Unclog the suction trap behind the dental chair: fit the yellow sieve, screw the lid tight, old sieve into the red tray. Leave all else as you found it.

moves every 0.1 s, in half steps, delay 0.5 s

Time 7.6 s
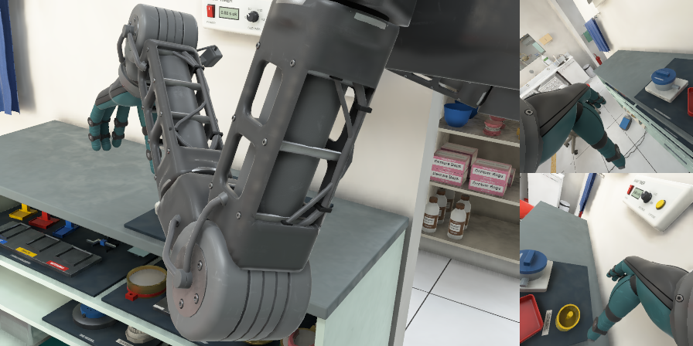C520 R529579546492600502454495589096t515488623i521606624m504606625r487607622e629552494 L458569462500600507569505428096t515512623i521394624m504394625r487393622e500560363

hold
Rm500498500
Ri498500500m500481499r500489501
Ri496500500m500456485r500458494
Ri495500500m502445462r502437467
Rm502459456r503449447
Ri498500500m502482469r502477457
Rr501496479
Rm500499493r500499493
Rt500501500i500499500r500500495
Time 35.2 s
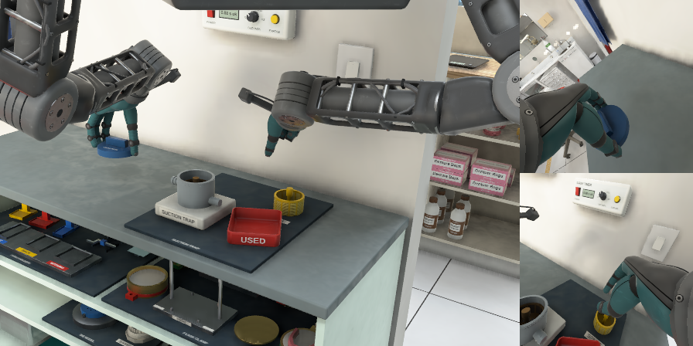C520 R510588528477591535527471592010t515529625i515565626m506543574r490540566e592536443 L427604564500600499584500446078t514499626i521406626m504405626r487408622e422550462

R431506510482474480500e449536604 L500534500t502458496r500506500
R433514510481474482500e442526593 L500526500
R441526509485482487500e447514560 L500516498r500502500
R451536508 Lr501497500
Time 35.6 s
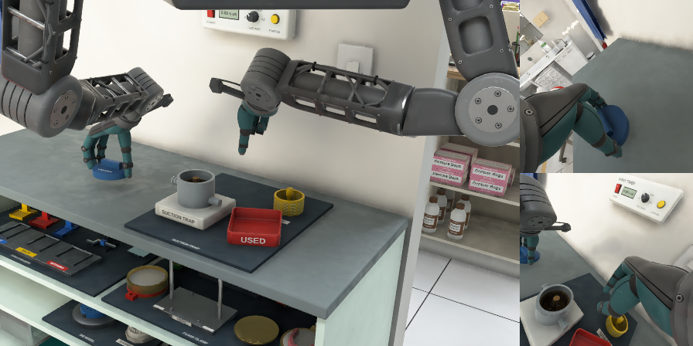C520 R496588530485597518505483598010t515529625i515565626m506543574r490540566e585547458 L424618565500600500583500444078t515499626i521407626m504405626r487410622e424550464

R470540503
R486536499 Lr501501500
R496522500 Lr500507500
hold
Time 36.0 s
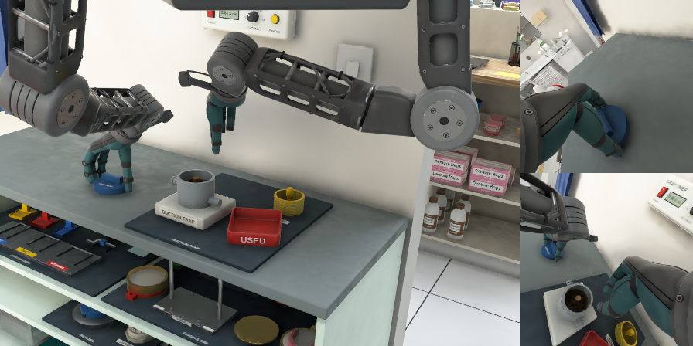C520 R482590531498600503485497599010t515529625i515565626m506543574r490540566e574554479 L424626566500600500583500444078t515499626i521407626m504405626r487411622e426550466

Lr500502500
Lr500497500
hold
Lr500502500
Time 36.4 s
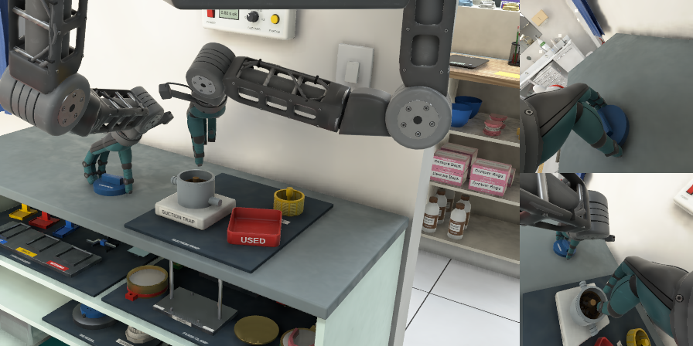C520 R475597532501600500482500598010t515529625i515565626m506543574r490540566e567555482 L424626566499600500583501444078t515499626i520407626m504406625r488409622e426549466

L500500500500500500500r500507500
hold
Lr500499500
Lr501497500
L500500500
Lt502458497r501505500
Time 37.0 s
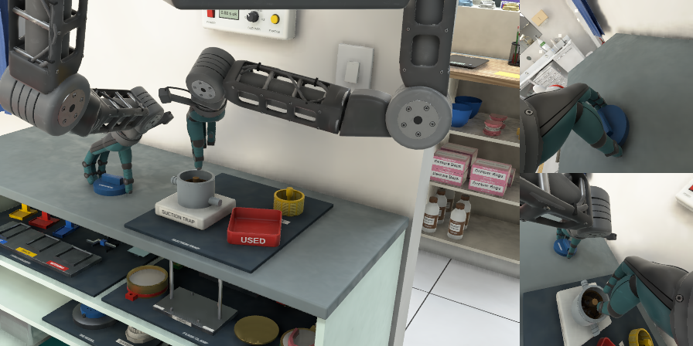C520 R475598532500600500482500598010t515529625i515565626m506543574r490540566e568555482 L424626566499600500583501444078t515499626i520407626m504406625r487410622e426550466

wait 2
R500516500 Lt502464499i500523500m500513500r500501500
R498530500 Lt500485501i500510501m500505500r500499500
R498536500 Lt500501500i500499500m500499500
R498534500 Lt500502500i500497500m500497500r500497500
R500530500 Lt500504500m500495500r500495500
R500524500 L500498500t500507499i500493499m500488500r500487500
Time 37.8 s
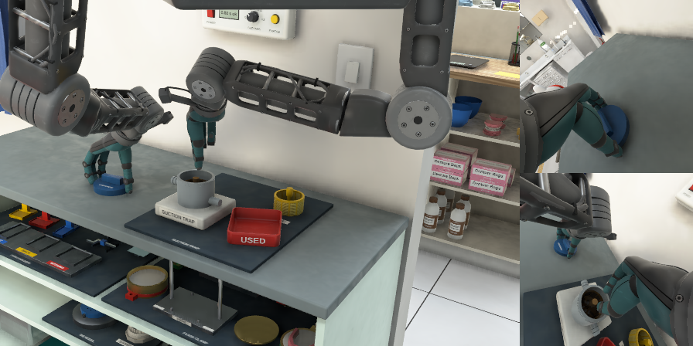C520 R475599532500600500482500598010t515529625i515565626m506543574r490540566e568555482 L424626566499600500583501444078t515500626i520407626m504406626r488411622e426550466

L500490498t500508498i500492499m500491500
L500478498498500500500i500493498r500491500
R500500500 L500464498r500495500
L502452500i500498499
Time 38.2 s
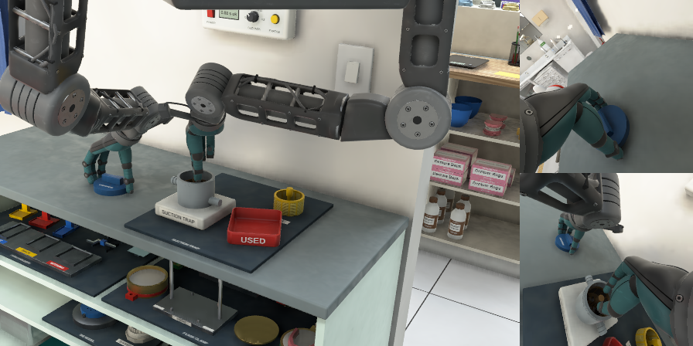C520 R475606532500600500482500598010t515529625i515565626m506543574r490540566e567555482 L424626566499600500583501444084t515503626i521404626m504403626r488408622e426549466

L502454500t500501500i500496499
L500466500
L500482502
hold
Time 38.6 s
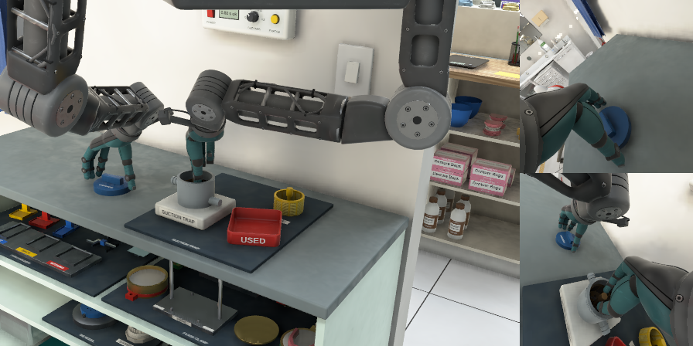C520 R475608532500600500482500598010t515529625i515565626m506543574r490540566e567555482 L424623565500600500583500444096t515511624i521398625m504394626r488395622e425550465

L500498500
hold
hold
hold
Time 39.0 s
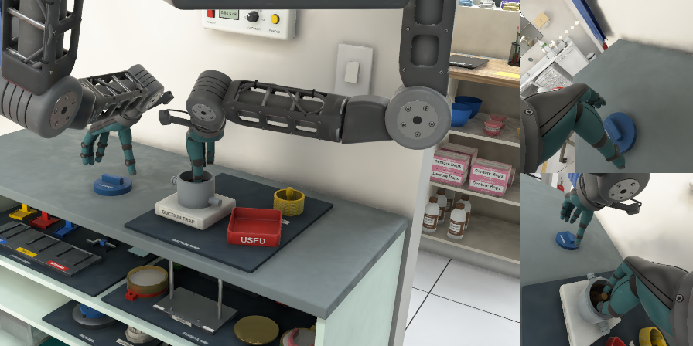C520 R475608532500600500482500598010t515529625i515565626m506543574r490540566e567555482 L425615565500600500583500444096t515512623i521396625m504394626r488393622e424550464

hold
L500500502
hold
L500500502
hold
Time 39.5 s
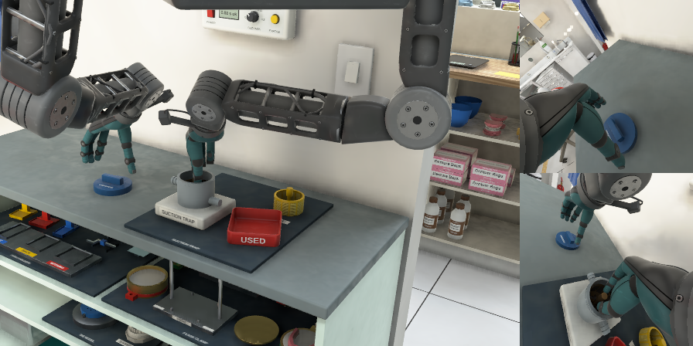C520 R475608532500600500482500598010t515529625i515565626m506543574r490540566e567555482 L425614565500600499583500444096t515512623i521396625m504394626r488393622e423550464

hold
Lm500501500
Li498499499m500517499r500509501
Li496499499m501546486r500536497
Li495498499m502557461r502562471
Lm502541453r502553451
Lm502517464r503528450
hold
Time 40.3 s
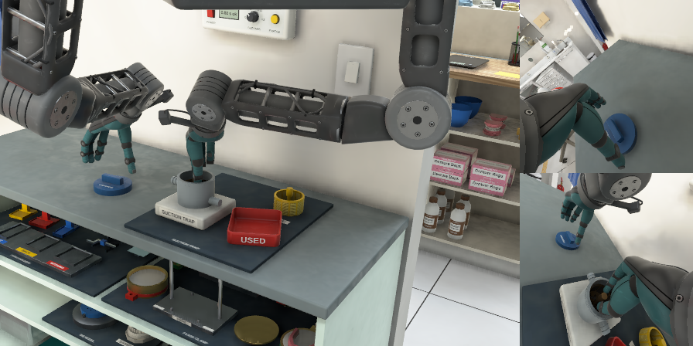C520 R475608532500600500482500598010t515529625i515565626m506543574r490540566e567555482 L424614566500600499583500444096t515512623i521396625m504395626r488393622e423550464

hold
Lr500500497
Rt500506500i501495500 L502498500500502500500t500484501i500512502
L508492499500506500500
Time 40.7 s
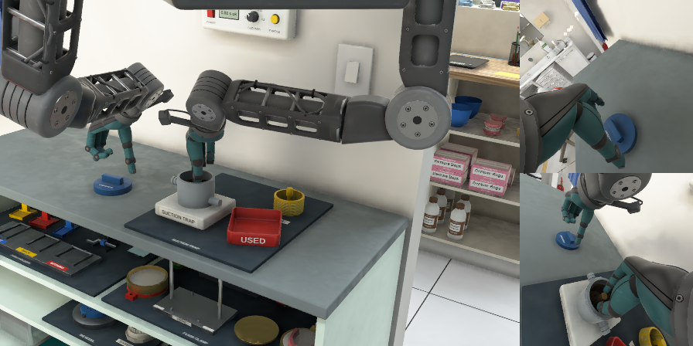C520 R475608532500600500482500598010t515529625i515565626m506543574r490540566e567555482 L424614566500600499583500444072t515512623i516395624m506455583r490458585e423550464

Ri501494500 L514488495500508500500t500487501i500513501
Rt500505500i500494500 L517484493500510498500t500489500i500511500
Rt500502499i500497499 L519482494500514498500t500487500i500511500
Rt500507498i500494498m500500498r500500498 L523480494500516500500i500511500
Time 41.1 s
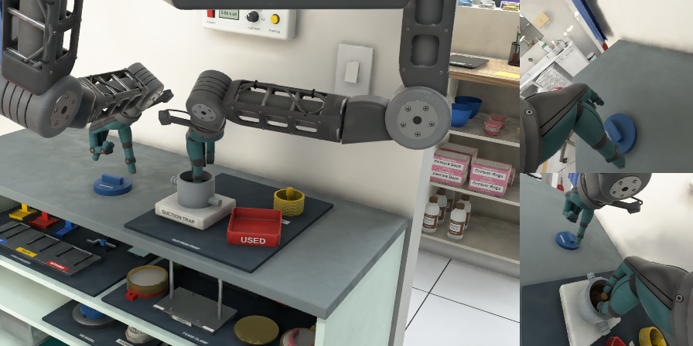C520 R475608532500600500482500598010t515529625i515564626m506543574r490540566e567555482 L424614566500600499583500444071t515511623i515394624m506456575r490460567e423550464

Rt501511496i502490496m500500497r500500497 L527478494500518500500t500490500i500511500
Rt501512496i502489496m500500497 L529474492500518500500t500491500i500511500
R500492500t501513496i502488496m500500497r500500497 L531470493500520500500t500492500i500512500e483496490
R500478500m500500497r500500497 L535470491500524500500t500496500i500506500
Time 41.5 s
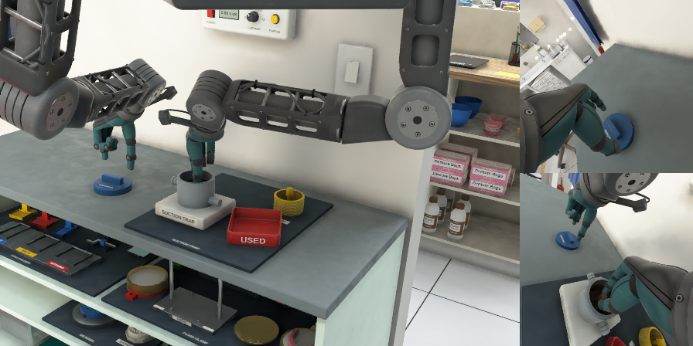C520 R475608532500600500482500598003t515534625i516559626m506543574r490540566e567555482 L427611565500600500579500439043t515492625i515412626m506456575r490460566e423550462

R500456500m500500497 L541468492500526500500t500497500i500505500
R500434500m500500497r500500497 L545470488500526500500t500499499i500503499
R510422499e508500501 L551472486500528498500t500494498i500508498m500500498r500500498
R531424495t502512496m500500497r500501497e529498513 L556476485498532498500t500498500i499500500m499500500r500500499
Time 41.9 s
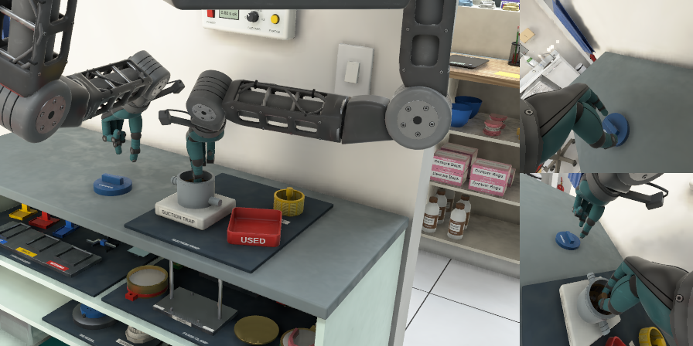C520 R475608532500600500482500598001t515535624i516558625m506544572r490540564e567555482 L433606563500600500571500429023t515479625i515426626m506456575r490460566e421550459

R561446491500498500500e561494511 L564482484498534500500r500500501
R589484488500494500500m500500497r500501498e596484500 L572488482500534500500m500500501r500500501
R606512485500490498500e619470494 L576494481500536498500i500499500
R610520484500488498500m500501498r500501499e627456495 L578498479500538498500
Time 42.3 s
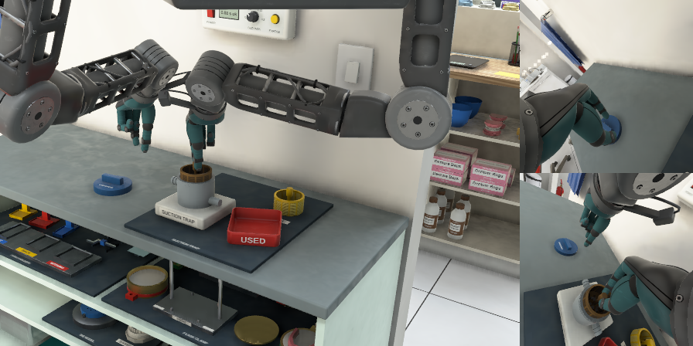C520 R475598532500600500482500598001t514535624i516558625m506544568r490540560e567555481 L442600561499600500556501417016t515475624i516433625m506456575r490460566e418549457

R610518486500488500500e627444499 L576498481500540500500
R610518486500488500500e626432505 L578500481500540500500
R610518486500488500500m500500499r500501499e621420513 L580500481500538498500
R610518486500488500500e613408518 L578500481500538498500
